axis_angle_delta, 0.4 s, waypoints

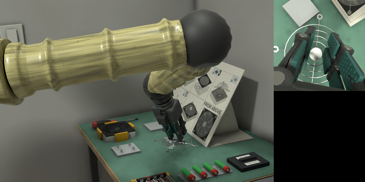R 794 -96 77, 47 17 -87, 33 -94 0, 25. Base. Camera -109 -1119 631, 57 78 -28, 80 -60 -6

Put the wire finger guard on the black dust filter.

position: -3.8 15.8 1.0; rotation: -0.12 -0.26 0.96 1.0; gripper: 0.0
base: 0.0 0.0 0.0
